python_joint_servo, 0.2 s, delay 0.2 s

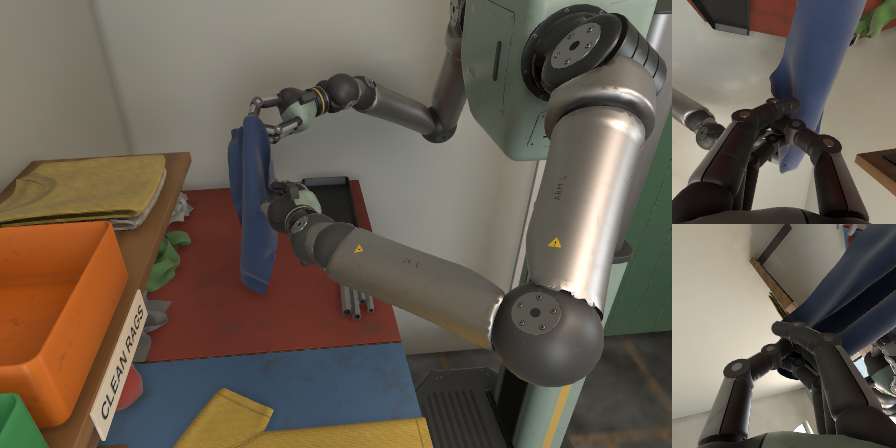R joints -2 28 -9 135 -26 -28 -100, 552 -85 1155, 82 57 -7, -41 49 -77, 0, tips 0 0 141, 23 -4 142, 0 12 148, -23 -3 143. L joints 39 54 -65 114 -17 12 -37, 500 2 1044, 26 -94 -21, 96 27 0, 0, tips 0 0 143, 23 7 142, 0 -12 149, -23 6 143. Torso joints 811. Base. Camera 444 830 1511, -5 -84 -54, -100 7 -3
right.servo_j([-0.027, 0.481, -0.160, 2.352, -0.458, -0.487, -1.738])
right.gripper.move(0.000)
right.move_thumb(0.000, 0.000, 0.141)
right.move_index(0.023, -0.004, 0.142)
right.move_middle(0.000, 0.012, 0.148)
right.move_ring(-0.023, -0.003, 0.143)
left.servo_j([0.688, 0.947, -1.129, 1.996, -0.298, 0.204, -0.644])
left.gripper.move(0.000)
left.move_thumb(0.000, 0.000, 0.143)
left.move_index(0.023, 0.007, 0.142)
left.move_middle(0.000, -0.012, 0.149)
left.move_ring(-0.023, 0.006, 0.143)
torso.move(0.811)
base.move(0.000, 0.000, 0.000)

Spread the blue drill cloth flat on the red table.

right.servo_j([-0.017, 0.491, -0.152, 2.346, -0.481, -0.472, -1.667])
right.move_thumb(0.000, 0.008, 0.137)
right.move_middle(0.000, -0.003, 0.142)
right.move_ring(-0.023, -0.004, 0.142)
left.servo_j([0.681, 0.964, -1.116, 2.014, -0.281, 0.187, -0.633])
left.move_thumb(0.000, -0.013, 0.136)
left.move_middle(0.000, 0.005, 0.142)
left.move_ring(-0.023, 0.006, 0.142)
